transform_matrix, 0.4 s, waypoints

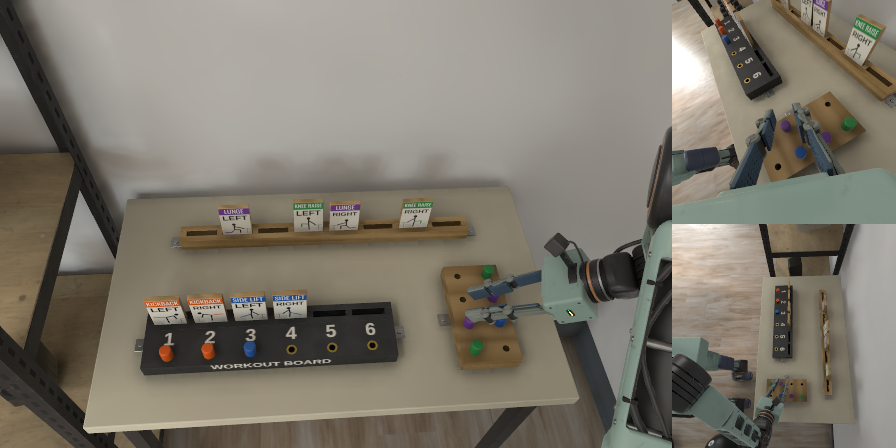R 453 -31 919, 23 70 -68, 95 -31 0, 32. Base. Camera 8 281 1757, 60 -8 -80, -8 -100 3
matrix: 0.214 0.950 0.228 0.453 0.643 -0.312 0.700 -0.031 0.736 -0.003 -0.677 0.919; gripper: 0.032
base: 0.000 0.000 0.000

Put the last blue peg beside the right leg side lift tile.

matrix: 0.245 0.936 0.253 0.447 0.645 -0.352 0.679 -0.084 0.724 -0.003 -0.690 0.905
